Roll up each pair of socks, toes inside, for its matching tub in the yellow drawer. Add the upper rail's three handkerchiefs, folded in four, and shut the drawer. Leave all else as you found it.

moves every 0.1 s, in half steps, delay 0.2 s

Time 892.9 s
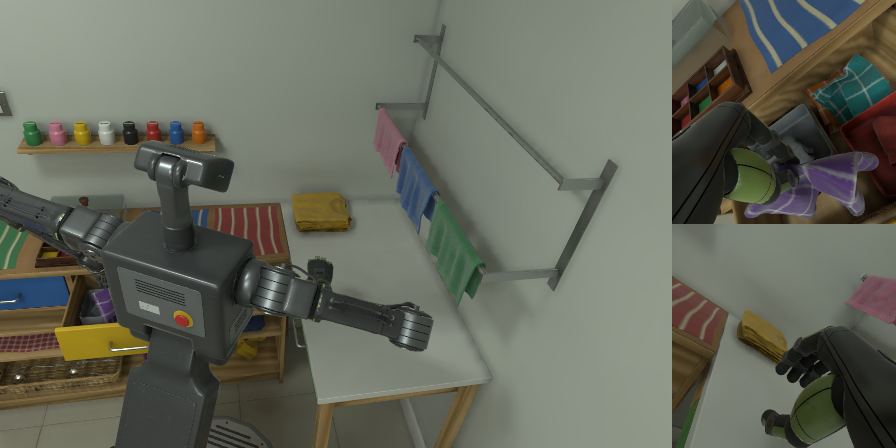C537 R504765532497582557496443582039t515520624i521574625m504574625r487575621l473576609e561710439 L349791532503599488519488403000t514462625i521449626m505450626r487453621l473451609e303684499

L489514487491500499500
L487514485493500498500
L487514485493500498500
L487512485491500499500
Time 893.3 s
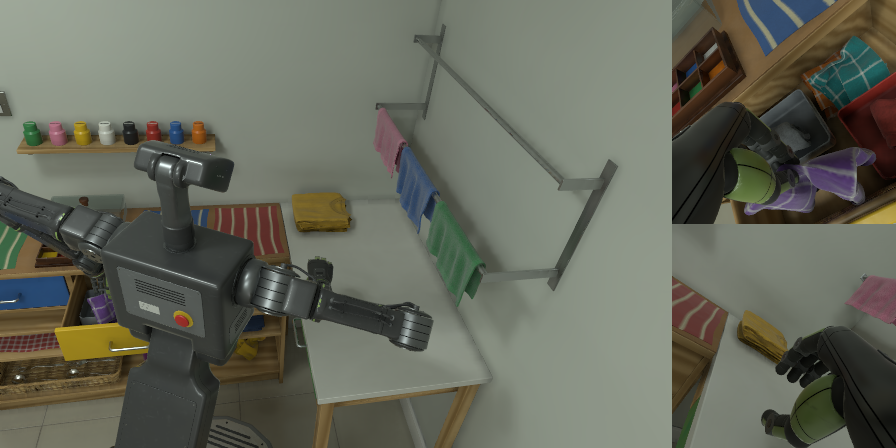C537 R504765532497582557496443582039t515520624i521574625m504574625r487575621l473576609e561710439 L346794529504598482519481404000t514462625i521449626m505450626r487453621l473451609e303683499

L485512486491500499500
L485512486493500498500
L485512486493500498500
L485512486492500501500
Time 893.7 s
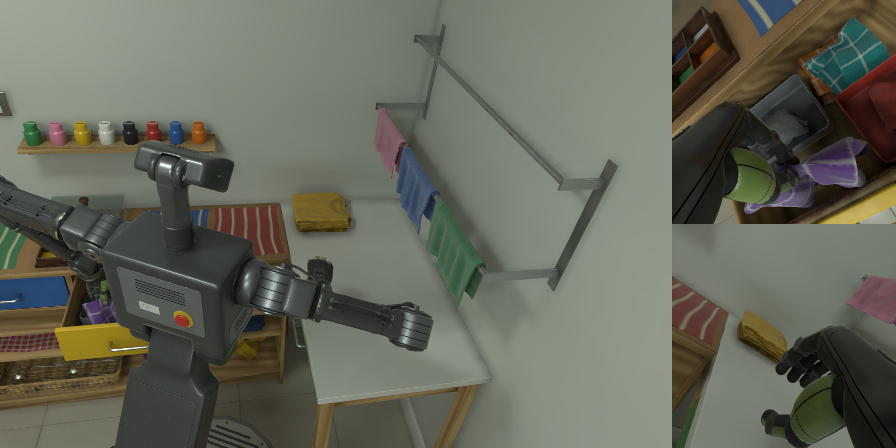C537 R504765532497582557496443582039t515520624i521574625m504574625r487575621l473576609e561710439 L343797525505597476518475405000t514462625i521449626m505450626r487453621l473451609e303683499

L485512486492500501500
L487512485493500498500
L487512485493500498500
L487512485491500499500
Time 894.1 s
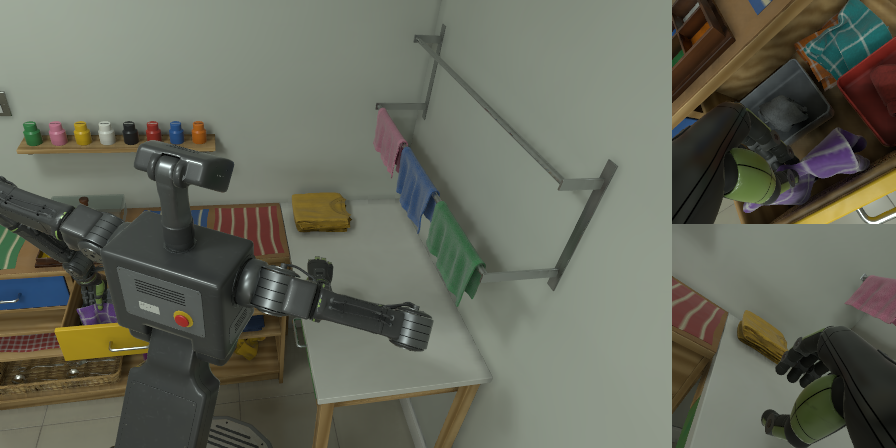C537 R504765532497582557496443582039t515520624i521574625m504574625r487575621l473576609e561710439 L340800522506595470518470406000t514462625i521449626m505450626r487453621l473451609e303683499

L487512485491500499500
L488512487493500498500
L488512487493500498500
L488510489494500500500
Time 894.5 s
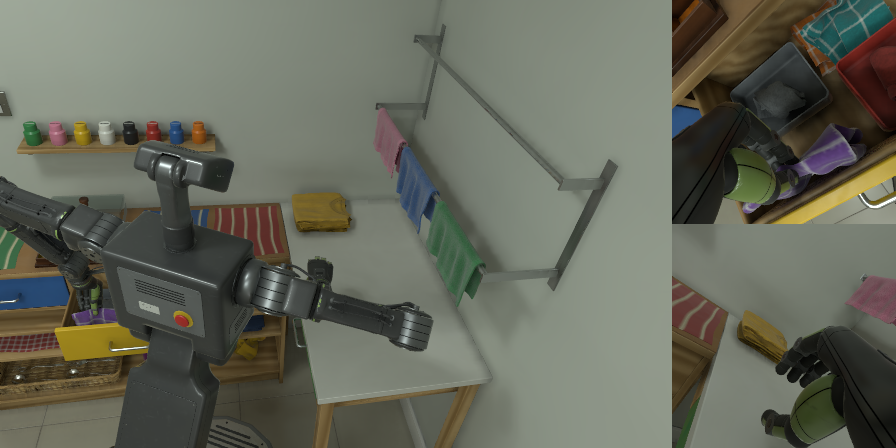C537 R504765532497582557496443582039t515520624i521574625m504574625r487575621l473576609e561710439 L337803519507593465518464408000t514462625i521449626m505450626r487453621l473451609e303683500

L493506490496500499500
L496504493496500499500
L497502497
hold
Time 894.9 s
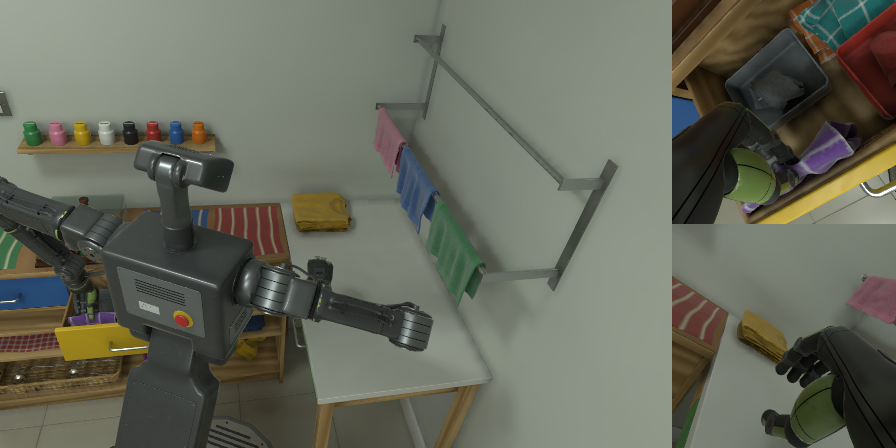C537 R504765532497582557496443582039t515520624i521574625m504574625r487575621l473576609e561710439 L335806516508592461517460410000t514462625i521449626m505450626r487453621l473451609e303684500

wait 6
L499502498
L499508498
L500512500
L501516502501500502500
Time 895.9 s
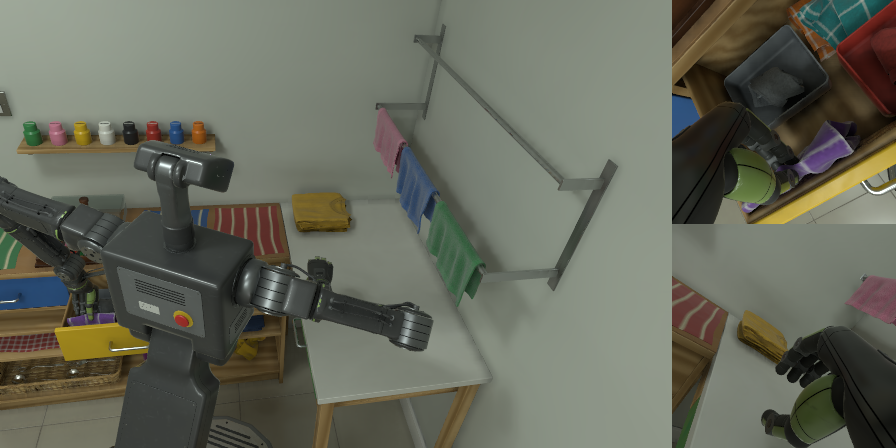C537 R504765532497582557496443582039t515520624i521574625m504574625r487575621l473576609e561710439 L334806516508591460517459410000t514462625i521449626m505450626r487453621l473451609e303684500

L499518504
L500516506
L499514509
L499512511
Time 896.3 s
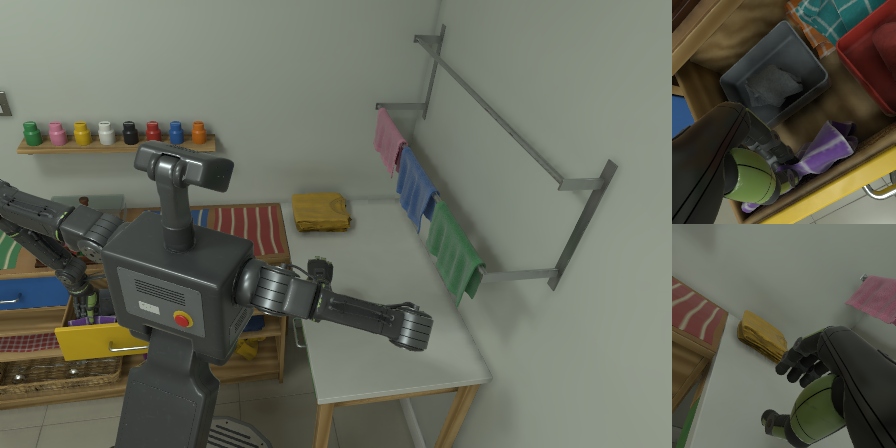C537 R504765532497582557496443582039t515520624i521574625m504574625r487575621l473576609e561710439 L334810517508591460517459410000t514462625i521449626m505450626r487453621l473451609e303688501

L498512513
L500512515
L500512515
L499512515503500501500
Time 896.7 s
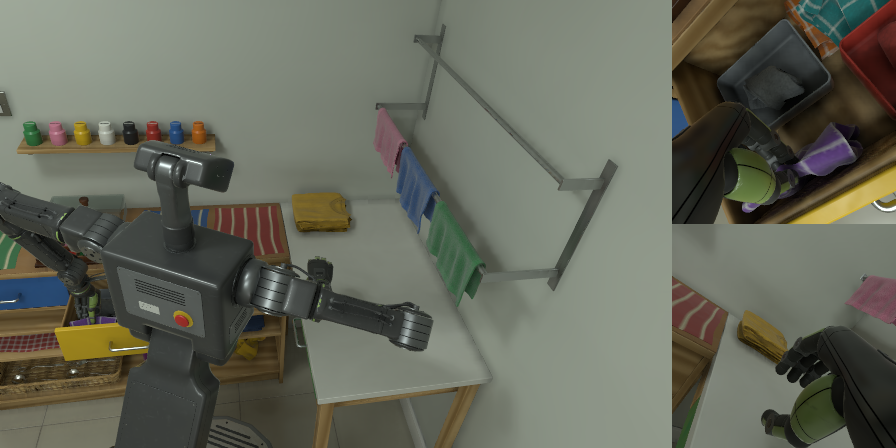C537 R504765532497582557496443582039t515520624i521574625m504574625r487575621l473576609e561710439 L334813519508591460517459410000t514462625i521449626m505450626r487453621l473451609e303691502

L500512513
L500512513503500501500
L500512513504500501500
L499512511504500501500
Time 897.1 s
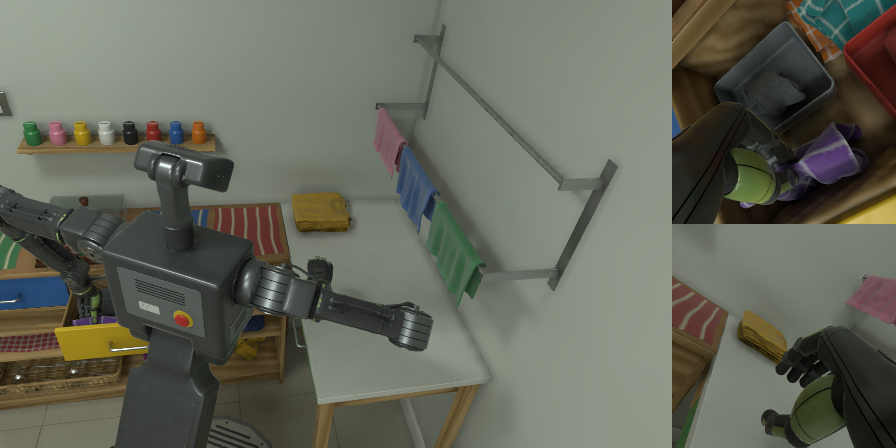C537 R504765532497582557496443582039t515520624i521574625m504574625r487575621l473576609e561710439 L334816522507592461518460410000t514462625i521449626m505450626r487453621l473451609e303695503

L499512511504500501500
L499512511506500500500
L499512511507500502500
L499512511507500502500
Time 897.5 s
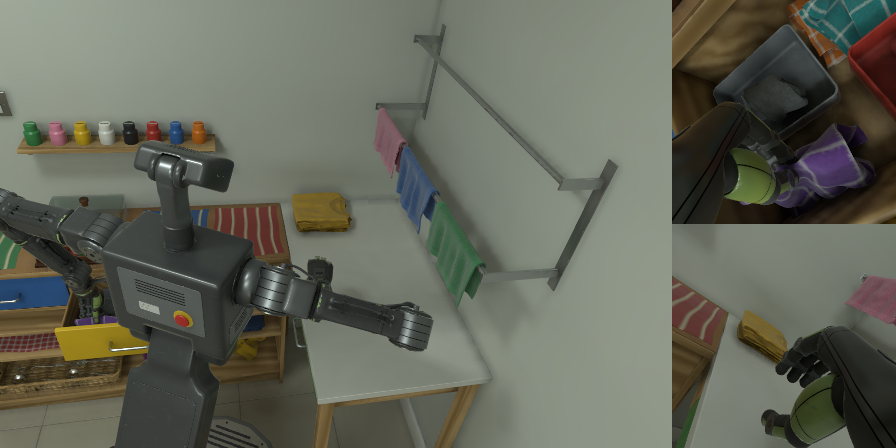C537 R504765532497582557496443582039t515520624i521574625m504574625r487575621l473576609e561710439 L333819525507593464518463409000t514462625i521449626m505450626r487453621l473451609e303698504

L499510511509500501500
L501510508509500501500
L502508506507500502500
L501504504505500503500
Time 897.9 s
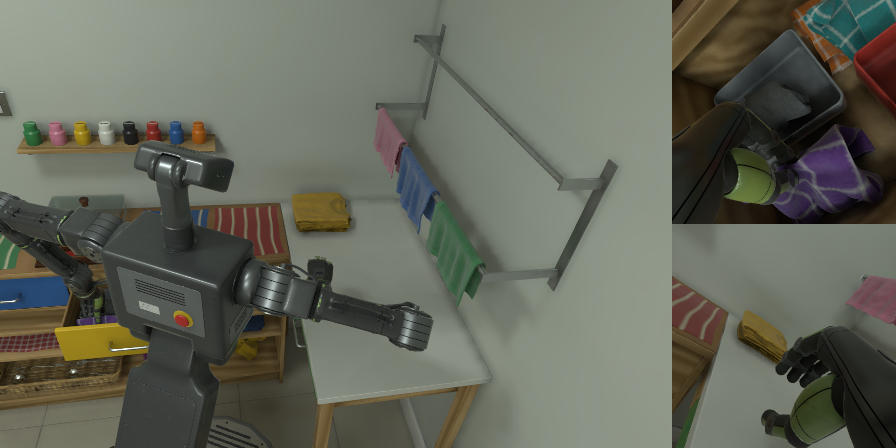C537 R504765532497582557496443582039t515520624i521574625m504574625r487575621l473576609e561710439 L333822528506595469518468407000t514462625i521449626m505450626r487453621l473451609e304701504

L501500502504500501500
hold
hold
hold
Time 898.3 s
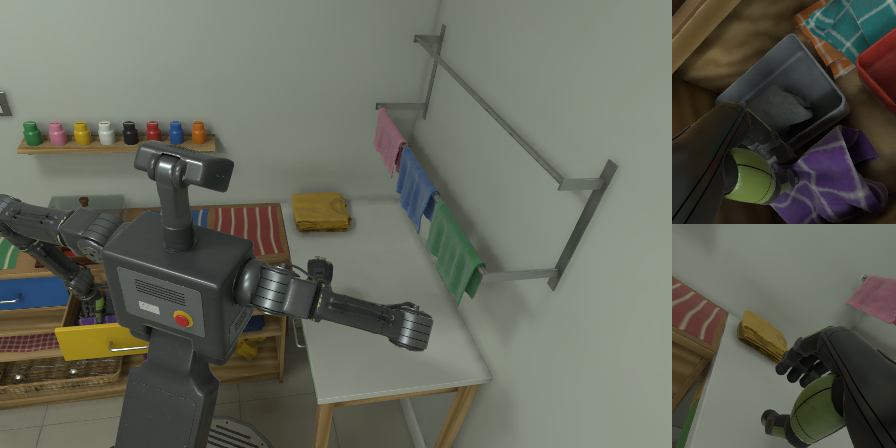C537 R504765532497582557496443582039t515520624i521574625m504574625r487575621l473576609e561710439 L333824529505596473518473406000t514462625i521449626m505450626r487453621l473451609e304703504

hold
L501500497
L502502499503500501500
L502506499505500503500
L500508500507500502500
L500508500507500502500
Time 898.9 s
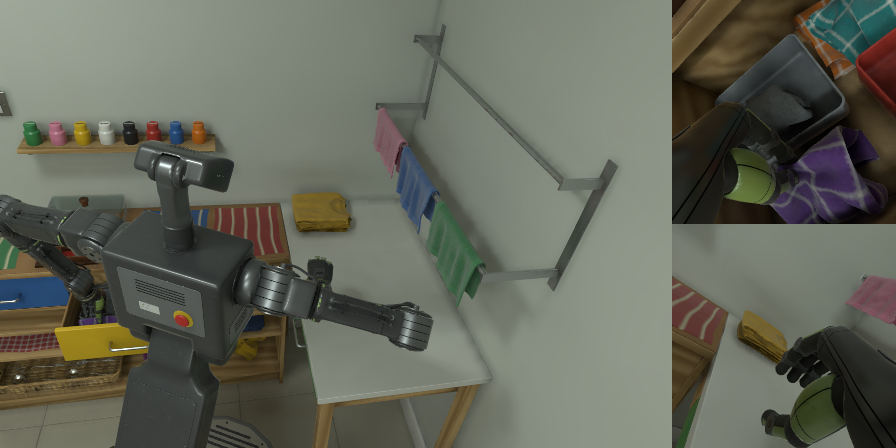C537 R504765532497582557496443582039t515520624i521574625m504574625r487575621l473576609e561710439 L333824529505596474518474405000t514462625i521449626m505450626r487453621l473451609e304703504

L501508502507500502500
L503510503507500502500
L503508503509500501500
L501508504509500501500
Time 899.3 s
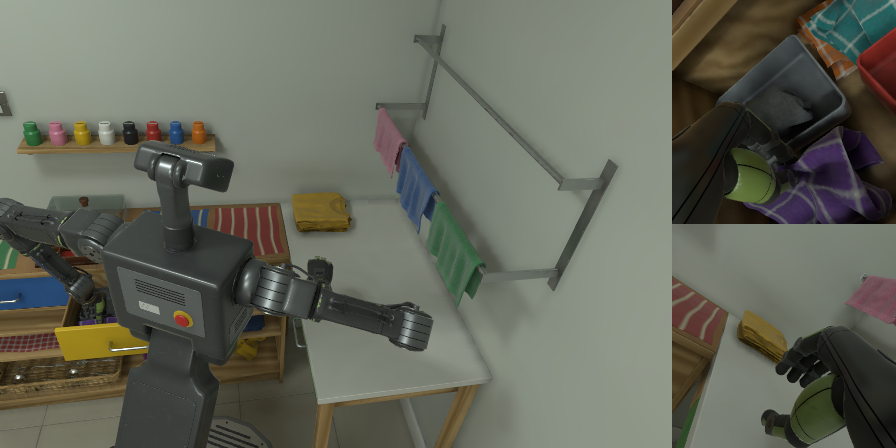C537 R504765532497582557496443582039t515520624i521574625m504574625r487575621l473576609e561710439 L333826530504598479519479404000t514462625i521449626m505450626r487453621l473451609e305706504

L501508504507500502500
L502506506507500502500
L502506506509500501500
L502506506509498501500
